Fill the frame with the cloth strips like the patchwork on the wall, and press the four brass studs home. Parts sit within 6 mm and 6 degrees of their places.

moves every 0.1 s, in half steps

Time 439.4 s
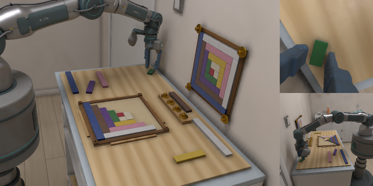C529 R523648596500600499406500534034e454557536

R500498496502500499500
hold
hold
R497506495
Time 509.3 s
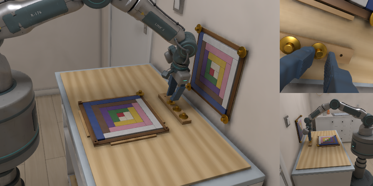C529 R545644516490597522463476590022e469534486

R498526501
R498526501
R499520498
R499510498
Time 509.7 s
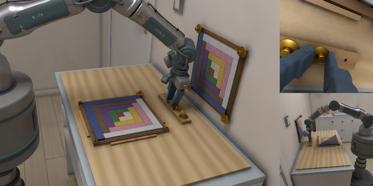C529 R545649516490597522463476590022e471537487

R499504498
hold
hold
R497498499500500500490
R497498499500500500490
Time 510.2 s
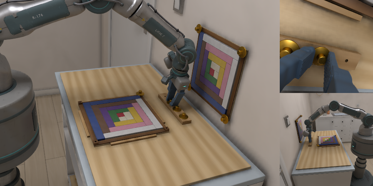C529 R545650516490597522463476590021e471538487

R497500499500500500490
R497498499499500498494
hold
R497498502500500500494
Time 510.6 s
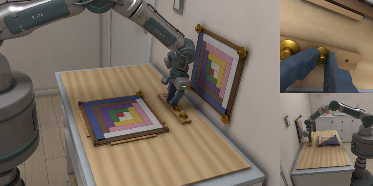C529 R545650516491597522463476590014e471537487

R497498502500500500504
R497496499
R497490499500500500500
R498482501
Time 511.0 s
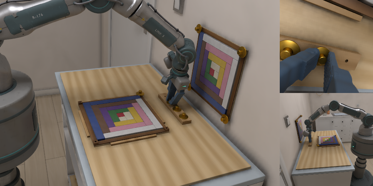C529 R545649516490597522463476590014e471537487

R496476500
R490478499
R480480499
R453472497
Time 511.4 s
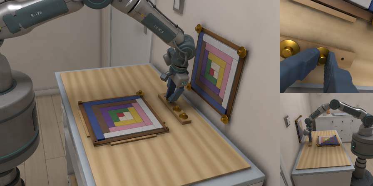C529 R543646515490597522463476590014e469533486

R425464494
R395464489
R375476487501500502500
R367488485
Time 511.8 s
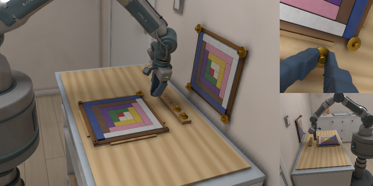C529 R527640514491597522463476590014e458514485

R365496486
R365498486
R365498486
R365498486
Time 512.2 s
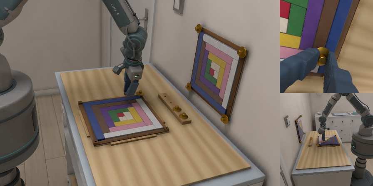C529 R499639511491597523464475590014e445500484

R365500486501500502500
R367504485
R370510486
R385518488
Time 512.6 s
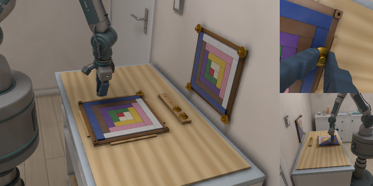C529 R467640507491597524464475590014e434492483

R408520490
R442514494
R469508496501500502500
hold
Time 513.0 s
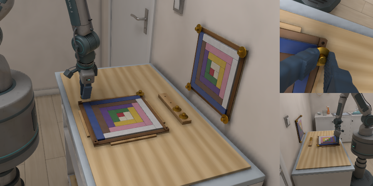C529 R454644506491597524464475590014e432491484

hold
hold
hold
R490500499
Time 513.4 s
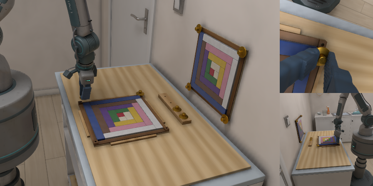C529 R454644506490597524464474590014e433491484

R482500497
R481502496
R483504496
R486506497
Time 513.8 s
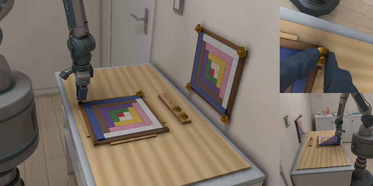C529 R450645505490597524464474590014e433491484

R492504498
R494504499
R497504499
R498506501
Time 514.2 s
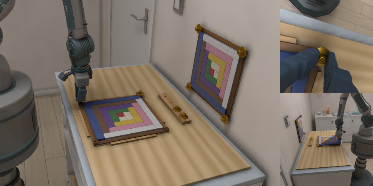C529 R449646505490597524464474590014e434492484

R500508500
R497506499
R497502499
hold
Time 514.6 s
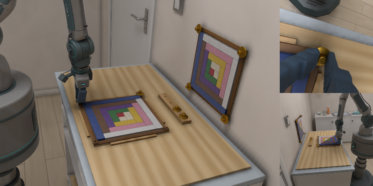C529 R449648505490597524464474590014e435493484

hold
R498508501
R497518499
R497522499
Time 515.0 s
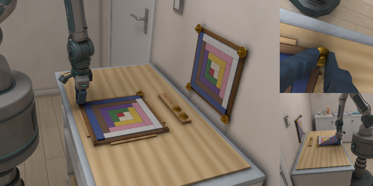C529 R449649505490597524464474590014e437494485

R497524499
R497528499
R498532501
hold
hold
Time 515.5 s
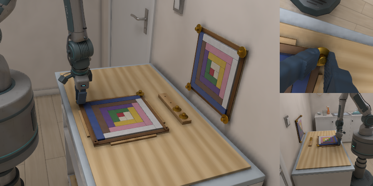C529 R449649505491597524464474589014e437494485

R498520501499500503510
R498508501499500503508
R498502501
R497500499
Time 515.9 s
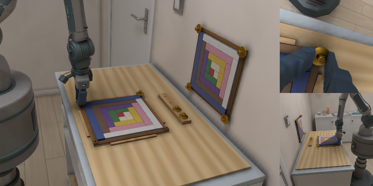C529 R449649505490597524464474590021e437494485

R497498499
hold
R497492499
R498484501
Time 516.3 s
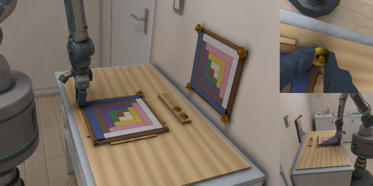C529 R449648505490597524464474590022e436493485

R498468501
R503456501
R519454500
R542460499
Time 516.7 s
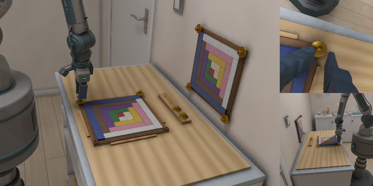C529 R451641505490596524464474590022e429488482

R574476498
R605490497
R624498497499500498500
R631498497
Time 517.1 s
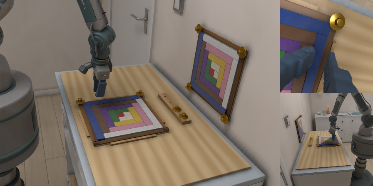C529 R472638505490597524464474590022e434491481

R632498499499500498500
R634498498
R634498498499500498500
R632498499
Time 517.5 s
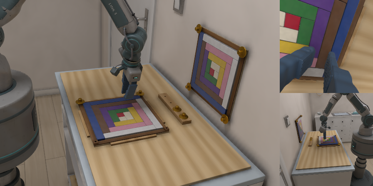C529 R500638504489597523464475590022e447502480

R632500499
R632500499
R632506499
R629512498498500497500
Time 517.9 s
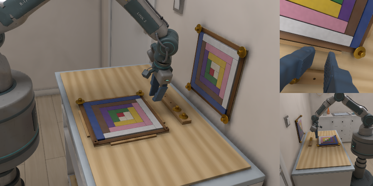C529 R529638503489597523464475590022e461517480

R613518499
R588518501
R555514501
R527506502
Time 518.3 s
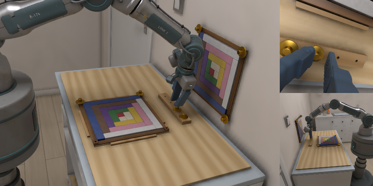C529 R549642503489597522464476590022e471535480

R508500505
hold
hold
R498498501
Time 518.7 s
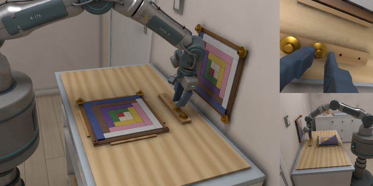C529 R550643503490597522464476590022e471536480

R498500501
R498508501
R497516502
R497524502
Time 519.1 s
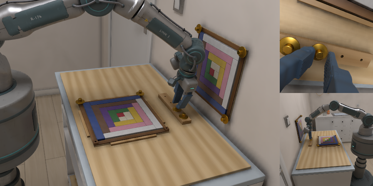C529 R550646503490597522464476590022e472538480

R497526499
R499520498
R499512498
R497504499
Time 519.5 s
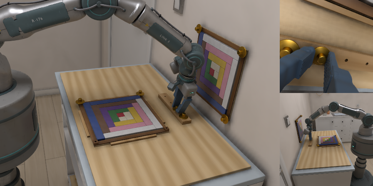C529 R550650503490597522464476590022e473541480

hold
hold
R497498499500498500490
R497498499500498500490
R497498499500500500489
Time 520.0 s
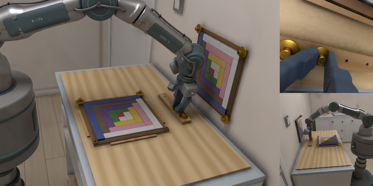C529 R550650503490597522463476590015e473541480

hold
hold
R496494500499500498494
R496490500499502498504
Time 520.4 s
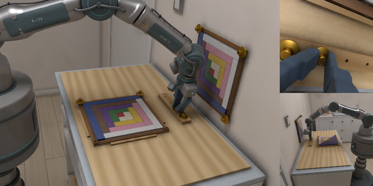C529 R550650503490597522463476590014e473541480

R498482501
R497476499500500500500
R497478495
R493482485
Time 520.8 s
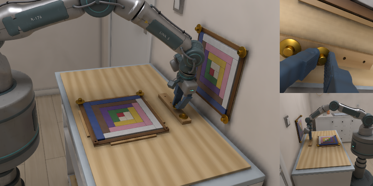C529 R550646502491597522464476590014e472538479

R486480459
R479478430501500502500
R471482402
R467492388503500501500
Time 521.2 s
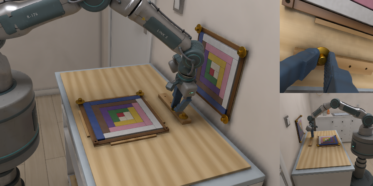C529 R547643489490597523464475590014e470532472

R469500396
R474506415501500502500
R484504449
R491502475
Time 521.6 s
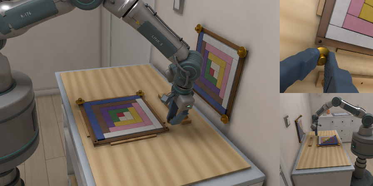C529 R542644470490596525464473589014e468529462

R496498493
hold
hold
hold
R496496500
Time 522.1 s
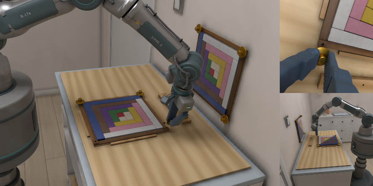C529 R541644469490597524464474590014e468529461

hold
R497494502
hold
hold
hold
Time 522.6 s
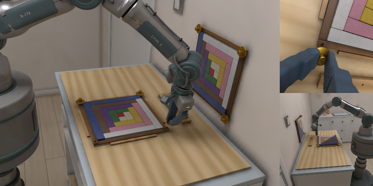C529 R541644469490597524464474590014e468529461

R490500499
R482500497
R479500497
R482502497
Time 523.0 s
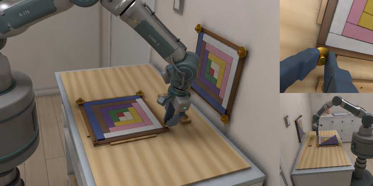C529 R538645469490597524464474590014e467527461

R486504497
R492504498
R496504500
R497504502
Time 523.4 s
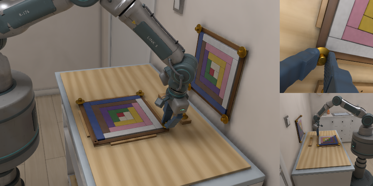C529 R537646468490596524464474590014e467527461

R497504502
R496506500
R497504499
R497502502
